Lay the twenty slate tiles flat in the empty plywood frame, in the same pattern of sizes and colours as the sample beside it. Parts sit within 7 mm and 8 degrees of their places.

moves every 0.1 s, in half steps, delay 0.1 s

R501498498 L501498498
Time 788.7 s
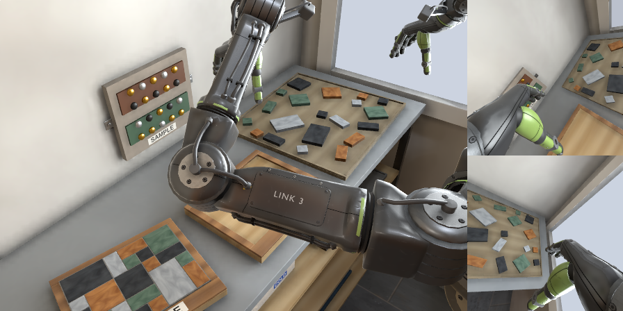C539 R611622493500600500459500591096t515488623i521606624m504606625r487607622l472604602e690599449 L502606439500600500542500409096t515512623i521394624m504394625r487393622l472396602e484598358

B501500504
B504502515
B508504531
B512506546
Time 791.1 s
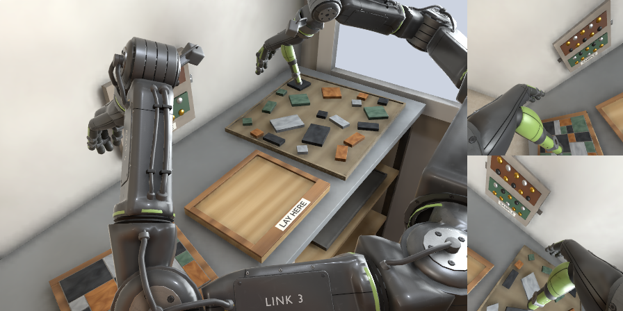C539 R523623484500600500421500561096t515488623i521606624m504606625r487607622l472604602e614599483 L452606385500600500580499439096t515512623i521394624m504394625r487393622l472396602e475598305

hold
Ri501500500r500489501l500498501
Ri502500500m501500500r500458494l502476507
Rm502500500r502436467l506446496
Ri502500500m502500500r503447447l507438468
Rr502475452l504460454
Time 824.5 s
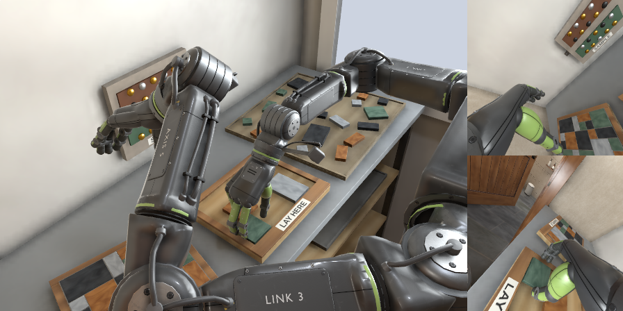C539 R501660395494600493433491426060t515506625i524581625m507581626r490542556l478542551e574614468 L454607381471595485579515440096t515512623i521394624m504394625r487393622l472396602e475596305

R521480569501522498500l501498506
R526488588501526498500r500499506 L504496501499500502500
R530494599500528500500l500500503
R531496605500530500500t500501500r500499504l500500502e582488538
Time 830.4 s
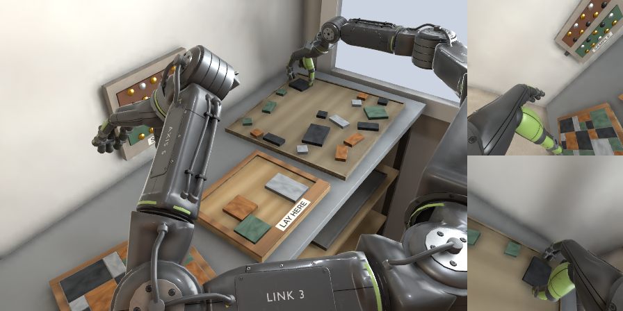C539 R549665556499600500433499574060t515509625i523584625m507584626r490540566l479539559e618610483 L454607381471594485579515440096t515512623i521394624m504394625r487393622l472396602e475596305

hold
hold
R503506497
R502514494
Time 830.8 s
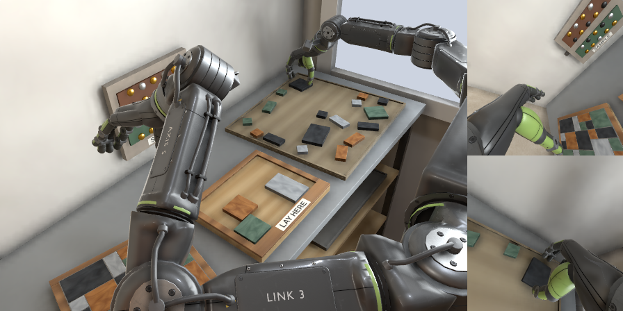C539 R549665556499600500433499574060t515509625i523584625m507584626r490540566l479539559e618610483 L454607381471594485579515440096t515512623i521394624m504394625r487393622l472396602e475596305

R502518494500498500500
R503514497
R501506498
hold
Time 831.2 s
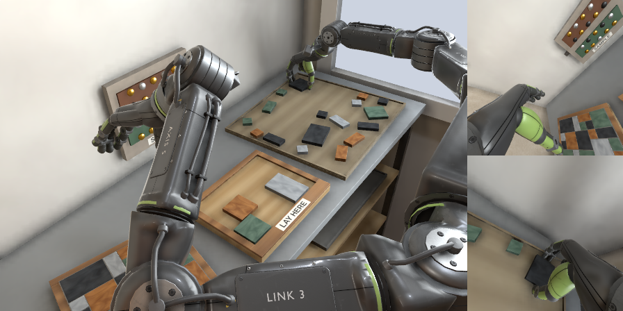C539 R549668555498600500432499574060t515509625i523584625m507584625r490540566l479539559e618612483 L454607381471594485579515440096t515512623i521394624m504394625r487393622l472396602e475596305

hold
R500502497m499500500
R498502499t500501500
hold
Rt500502500
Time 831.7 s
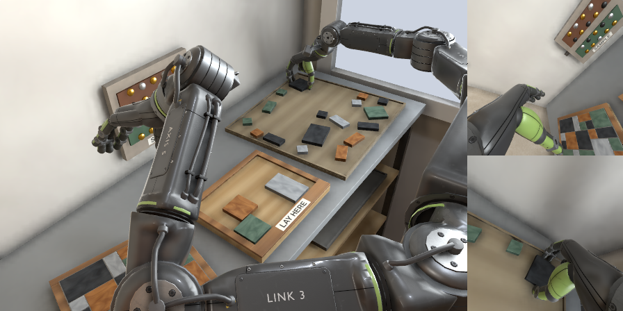C539 R549668555499600500432499574060t515508624i523584625m506583625r490540566l479539559e618612483 L454607381471594485579515440096t515512623i521394624m504394625r487393622l472396602e475596305

Rm500501500
Rt500503500
R501502498500498500500
hold
R500504497502498501500t500503500
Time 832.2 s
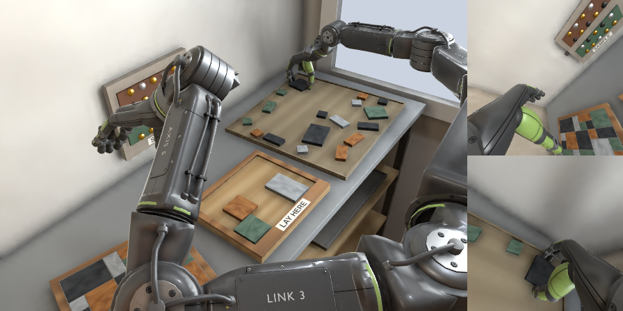C539 R549668555499600500432499573060t515509624i523584625m506583625r490540566l479539559e617612483 L454607381471594485579515440096t515512623i521394624m504394625r487393622l472396602e475596305

hold
Rt500504500
R501504498
Rt500504500
hold
R501506498
Rt500505500
Rm501499500
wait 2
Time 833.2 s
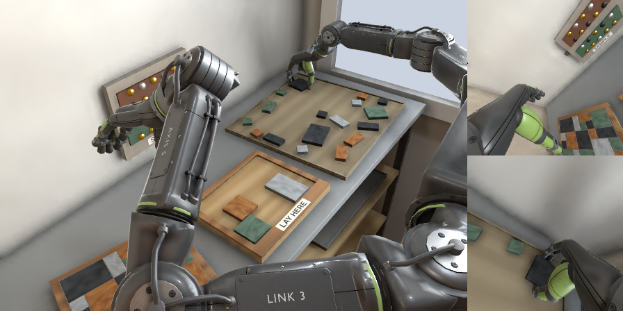C539 R549668555498600500431499573060t515509624i523584625m507584625r490540566l479539559e618612483 L454607381471594485579515440096t515512623i521394624m504394625r487393622l472396602e475596305

R500502500t500507500i500495500m500495500
R498498499t500506500
R498498499i500495500m500495500
Rt500503500i500499500m499500500 L501498498
Rt501509500i500498500m500498500r500500499l500500499
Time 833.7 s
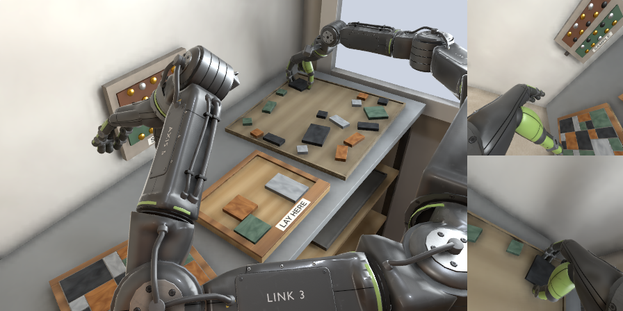C539 R549668555498600500431499573056t515510624i523581625m506581625r490540566l479539559e618612483 L454607381471594485579515440096t515512623i521394624m504394625r487393622l472396602e475596305

Rt501514499i500495500m500496499r500500497l500500497
Rt501515499m500494499
R500498497500500500500i500493499r500500497
Rt501514499m499493499r500500497l501501498
Ri499493499l501501498
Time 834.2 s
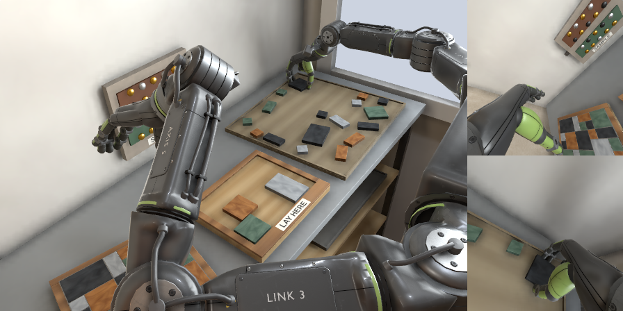C539 R549668555499600500431499573054t515512624i524581625m507581625r491540562l479539556e617612483 L454607381471594485579515440096t515512623i521394624m504394625r487393622l472396602e475596305

Rr500500497l501501498
R501496498m500494499r500500497l500500498
R501486498
R500474497r499501498l500500498
R496460486e507476503
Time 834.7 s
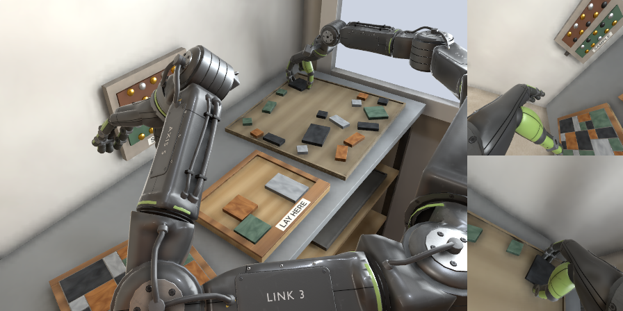C539 R549667555499600500431499573054t515511625i523581625m506580625r491540559l479540553e618611483 L454607381471594485579515440096t515512623i521394624m504394625r487393622l472396602e475596305

R493450471
R487454446500498500500r500501499l500501499
R479468421
R472482405500498500500
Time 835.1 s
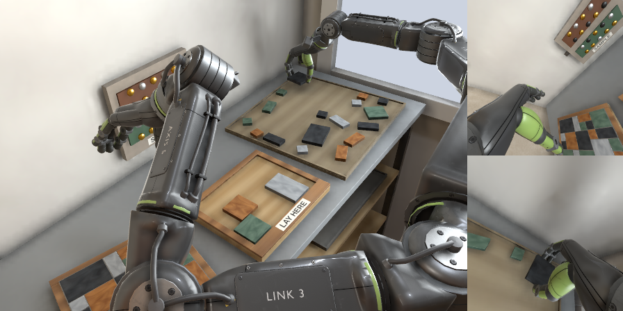C539 R546659547498600500431499572054t515512625i523581625m506580625r490541557l479541552e625606484 L454607381471594485579515440096t515512623i521394624m504394625r487393622l472396602e475596305

R468490397500498500500r500501499l500501499
R466496393500498500500
R468496394500498500500
R469498392498496499500e500494500
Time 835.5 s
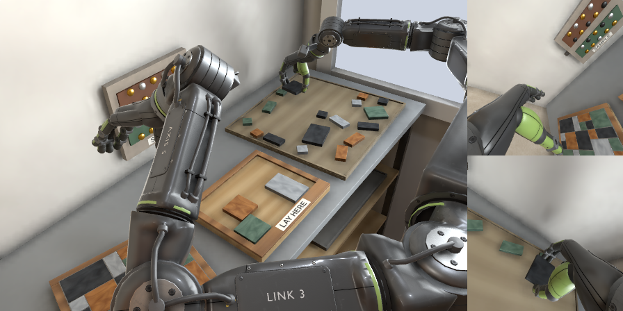C539 R539657526498600501430498571054t515512625i523581625m506580625r490542556l478542551e629606483 L454607381471594485579515440096t515512623i521394624m504394625r487393622l472396602e475596305

R469498392e489494501
R468496394500498500500e480496502
R468498394500498500500
R468496394
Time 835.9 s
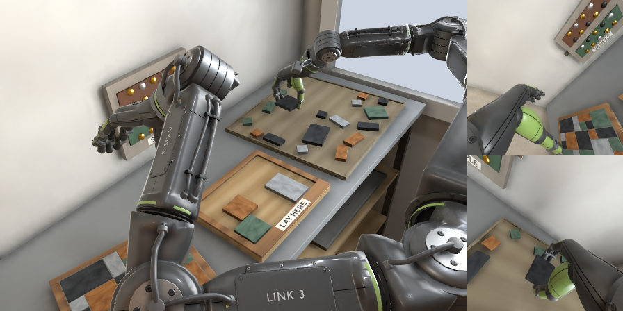C539 R532657503499600501429498570054t515512625i523581625m506580625r490542556l478542551e626605484 L454607381471594485579515440096t515512623i521394624m504394625r487393622l472396602e475596305

R469498392498498499500
R468498394498496499500
R468498394500496500500e438498496
R469498395
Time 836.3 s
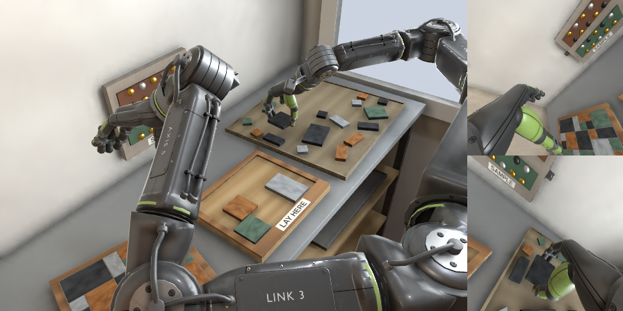C539 R524657481499600501427499569054t515512625i523581625m506580625r490542556l478542551e615606484 L454607381471594485579515440096t515512623i521394624m504394625r487393622l472396602e475596305

R469496395500498500500
R469498395
R470498394498496499500e417502479
R470498394e412496472
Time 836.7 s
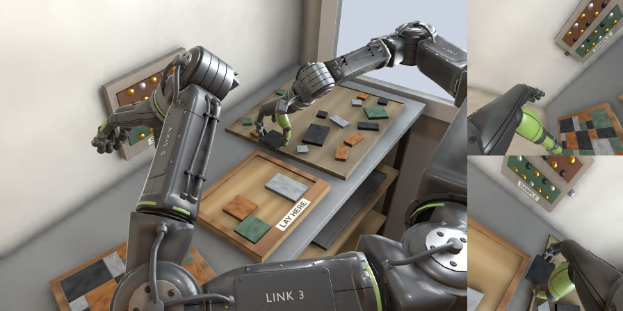C539 R517657458499600501426499568054t515512625i523581625m506580625r490542556l478542551e599606481 L454607381471594485579515440096t515512623i521394624m504394625r487393622l472396602e475596305

R471496396500498500500
R471498396500498500500
R470498401500498500500
R474504412500498500500
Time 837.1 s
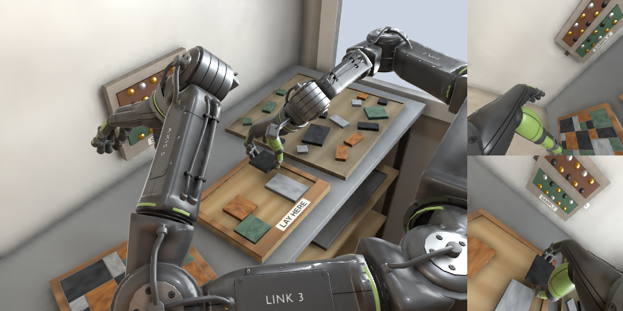C539 R509657436499600501425499566054t515512625i523581625m506580625r490542556l478542551e580607473 L454607381471594485579515440096t515512623i521394624m504394625r487393622l472396602e475597305

R480508427
R488514449e458508466
R495516468500498500500e477504481
R499510486
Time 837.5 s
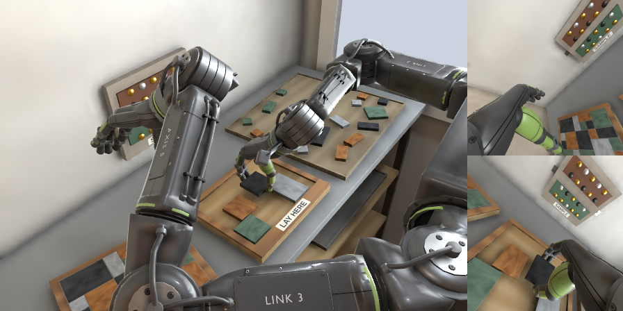C539 R505660422500600501425499566054t515512625i523581625m506580625r490542556l478542551e570609466 L454606381471594485579515440096t515512623i521394624m504394625r487393622l472396602e475596305

hold
R502496501
hold
hold
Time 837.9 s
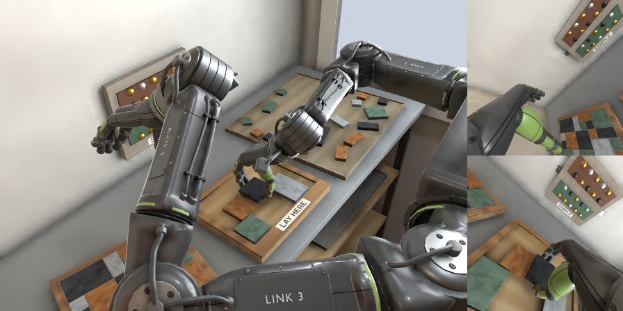C539 R504661421500600501424499565054t515512625i523581625m506580625r490542556l478542551e569609465 L454607381471594485579515440096t515512623i521394624m504394625r487393622l472396602e475596305

hold
R503498503
R505498504
hold
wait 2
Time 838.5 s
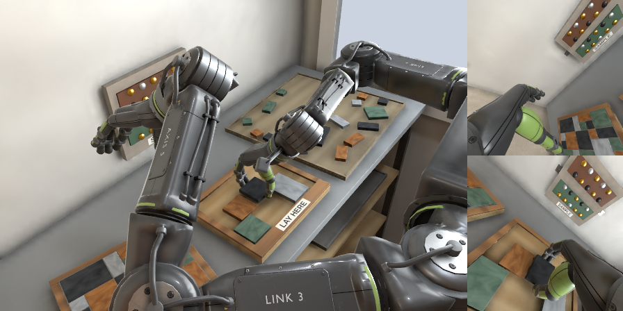C539 R505661421500600501424499565054t515512625i523581625m506580625r490542556l478542551e570609466 L454607381471594485579515440096t515512623i521394624m504394625r487393622l472396602e475596305

R506498502502500501500
R508500506
R506506505502498501500
R504514501
R503516497
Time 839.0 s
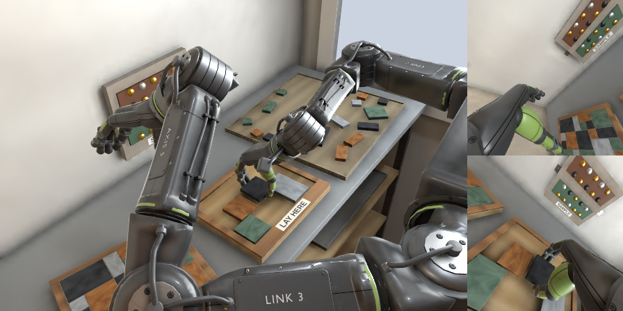C539 R505663422499600502424498564054t515512625i523581625m506580625r490542556l478542551e571610466 L454607381471594485579515440096t515512623i521394624m504394625r487393622l472396602e475596305

R501512498
R501506498
hold
hold
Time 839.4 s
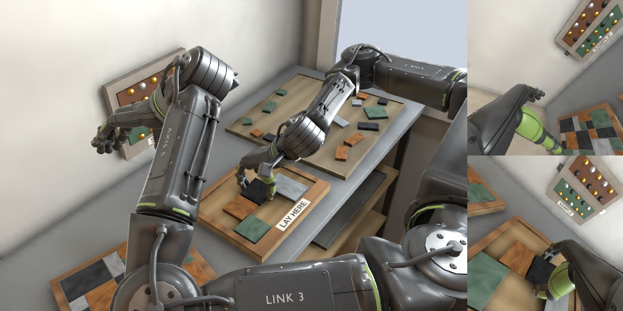C539 R505664422499600502424498564054t514512625i523581625m506580625r490542556l478542551e570611466 L454607381471594485579515440096t515512623i521394624m504394625r487393622l472396602e475596305

R504504501
R506504502
hold
R505504504
hold
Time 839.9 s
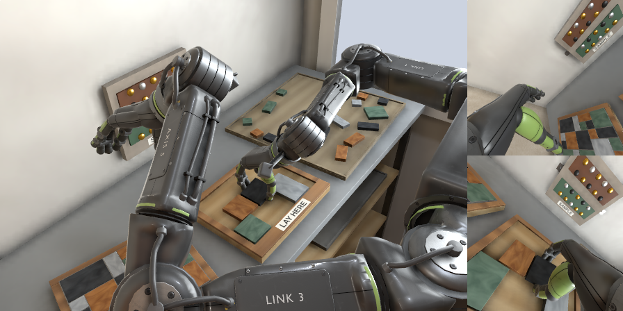C539 R505664422499600502423498564054t515511625i523580625m506580625r490542556l478542551e571611466 L454607381471594485579515440096t515512623i521394624m504394625r487393622l472396602e475596305

R506504502
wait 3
R504504501
R503504500
hold
R503504500
hold
hold
R504500501
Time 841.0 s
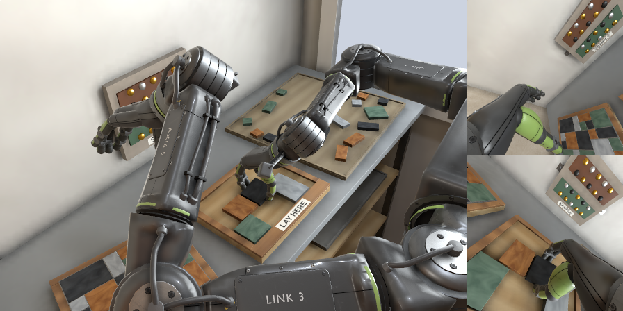C539 R505664422499600502423498564054t515511625i523580625m506580625r490542556l478542551e570611466 L454607381471594485579515440096t515512623i521394624m504394625r487393622l472396602e475596305

R504496501
Rt500515498r499501499
R504498501
R504502501
R504504501
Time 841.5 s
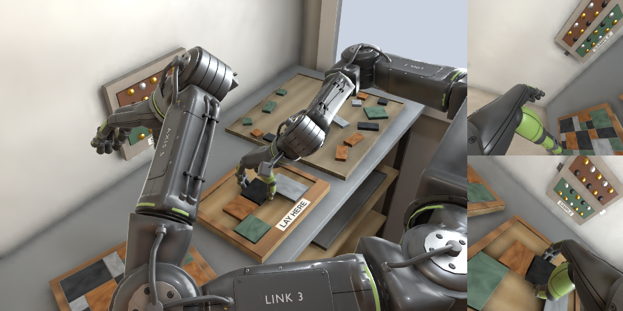C539 R505664422499600502424498564054t515512624i523581625m506580625r490543556l478542551e571611466 L454607381471594485579515440096t515512623i521394624m504394625r487393622l472396602e475596305

R504504501
hold
R503504503
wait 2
R503500500
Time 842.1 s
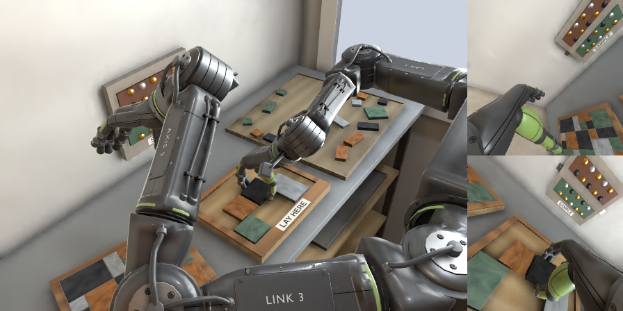C539 R505664422499600502423498564054t515512624i523581625m506580625r489543556l478542551e571611466 L454607381471594485579515440096t515512623i521394624m504394625r487393622l472396602e475596305

R501496498
R500496497
R498498496
R500502497
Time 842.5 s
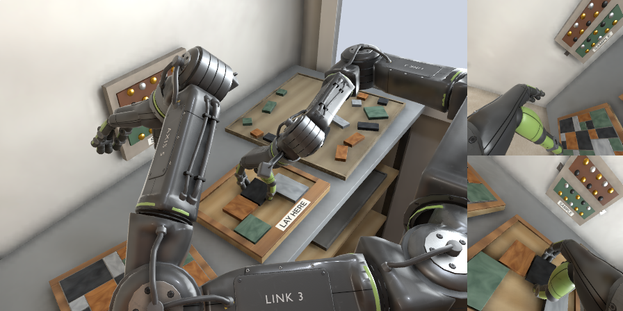C539 R505664421499600502424498564054t514512624i523581625m506581625r489543556l478542551e570611466 L454607381471594485579515440096t515512623i521394624m504394625r487393622l472396602e475596305

R503504500
hold
R503504500
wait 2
R504492501
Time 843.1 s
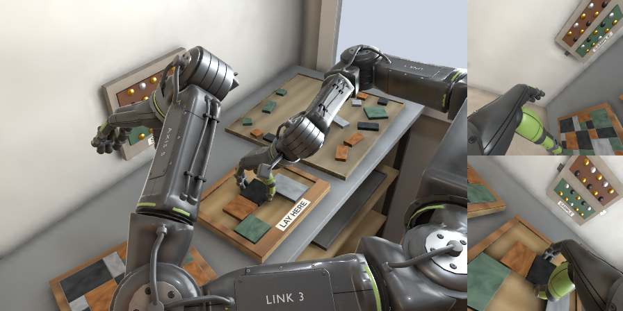C539 R505664421499600502424498564054t514512624i523581625m506581625r489543556l478542551e570612465 L454607381471594485579515440096t515512623i521394624m504394625r487393622l472396602e475596305

R505480504
R508470519500502500500
R514466540e530472527
R522472565
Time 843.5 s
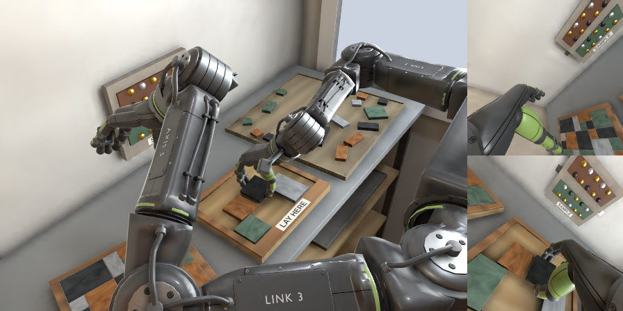C539 R505661424499600502424498565054t514512624i523581625m506581625r489543556l478542551e573608468 L454607381471594485579515440096t515512623i521394624m504394625r487393622l472396602e475596305

R529482585500502500500t502514499
R533490596
R535496603499502502500
R535498606e589492536
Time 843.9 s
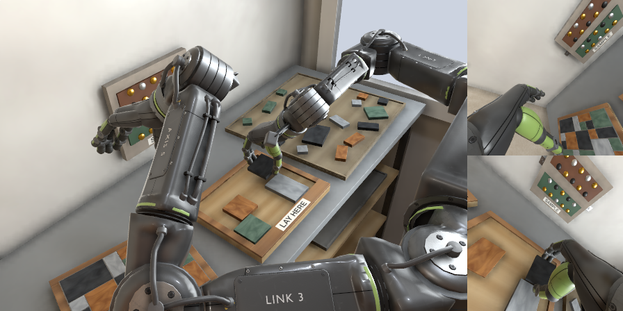C539 R512657442499600502425498566054t515512624i523581625m506581625r489543556l478542551e590607478 L454607381471594485579515440096t515512623i521394624m504394625r487393622l472396602e475597305

R535496606500502500500
R535496606500504500500
R534498605
R532498606500502500500e575494512
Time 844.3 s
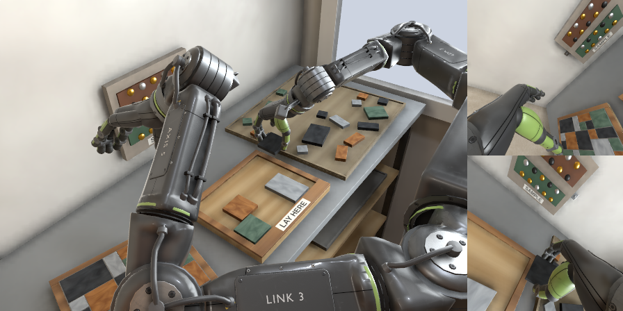C539 R519657465499600501426498567054t515512624i523581625m506581625r489543556l478542551e609606483 L454607381471594485579515440096t515512623i521394624m504394625r487393622l472396602e475597305

R534498605500504500500
R535496606
R535500603500502500500
R534496605
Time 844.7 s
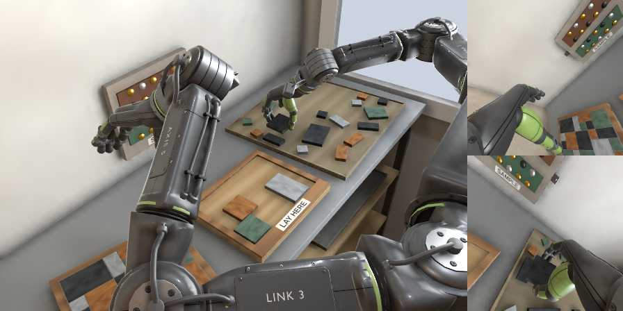C539 R527658488499600501427499569054t515512624i523581625m506581625r489543556l478542551e622605484 L454607381471594485579515440096t515512623i521394624m504394625r487393622l472396602e475596305

R532496603500502500500
R534496605500504500500e527494499
R534496605e518492500
R534496605502504501500
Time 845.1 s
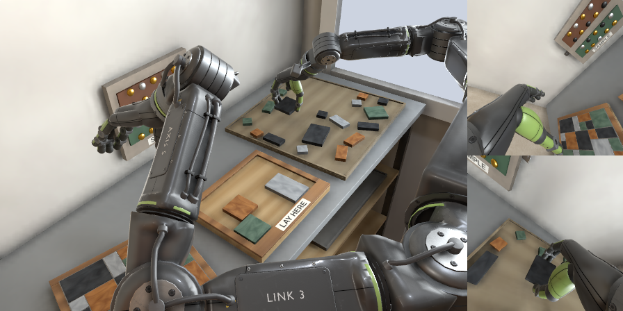C539 R534658511499600501429499570054t515512624i523581625m506581625r489543556l478542551e628605483 L454607381471594485579515440096t515512623i521394624m504394625r487393622l472396602e475596305

R533496602
R533496602
R533496602500502500500
R530498596
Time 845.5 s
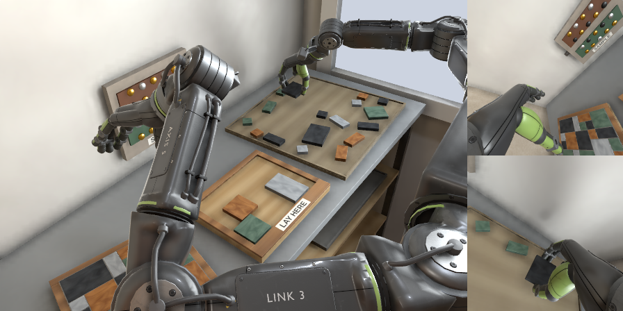C539 R542658534499600500430499571054t515512624i523581625m506581625r489543556l478542551e627606483 L454607381471594485579515440096t515512623i521394624m504394625r487393622l472396602e475596305

R527504587502502501500
R523514573
R520522560503502500500e462508500
R514530537
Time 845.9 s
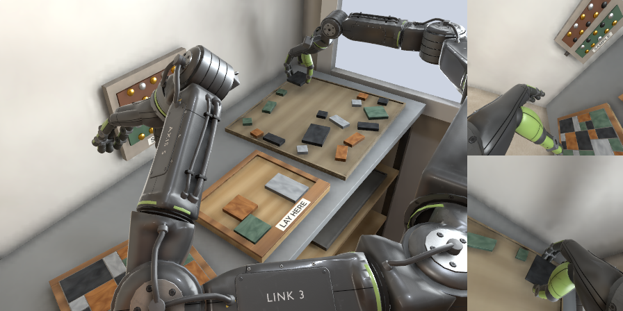C539 R548660552498600500431499572054t515512624i523581625m506581625r489543556l478542551e620608484 L454607381471594485579515440096t515512623i521394624m504394625r487393622l472396602e475596305

R507534516
R503530503500502500500
R503520500m501493498
R500508497
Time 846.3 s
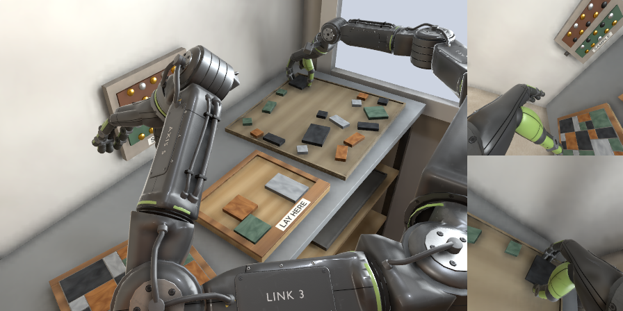C539 R549667556499600500431499573054t515512624i523581625m506581625r489543556l478542551e617611483 L454607381471594485579515440096t515512623i521394624m504394625r487393622l472396602e475596305

hold
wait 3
Rt500511499i499495500m500495499
Rt500504500i500498500m500498500
Rt500499500i500501500m500501500
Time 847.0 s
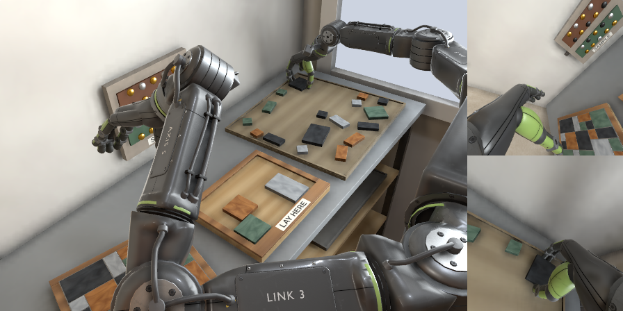C539 R549668556499600500432499573054t515512624i523581625m507581625r489543556l478542551e617611483 L454607381471594485579515440096t515512623i521394624m504394625r487393622l472396602e475596305

Rt500497500i500503500m500503500
Rt500495500i500505500m500505500
Rt500492500i500508500m499509500r500499504l500498504
Rt500491500r500499503l500499503
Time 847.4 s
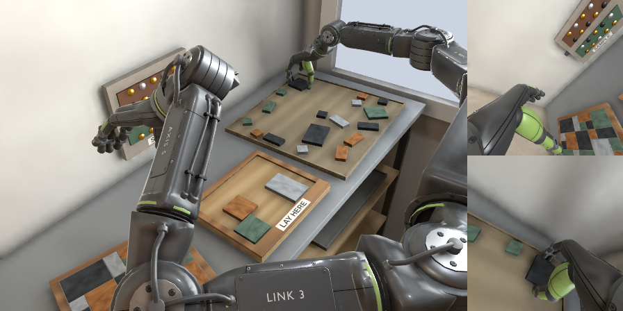C539 R549668556499600500431499573061t515508624i523585625m507584625r489543556l478542551e617611483 L454607381471594485579515440096t515512623i521394624m504394625r487393622l472396602e475596305

Rt500495500m499506500r500498507l501498506
Rt500499500r500499503l501500503
R501490498t500502500m499503500l500500503
R501482498i501503500r500500502l500500502
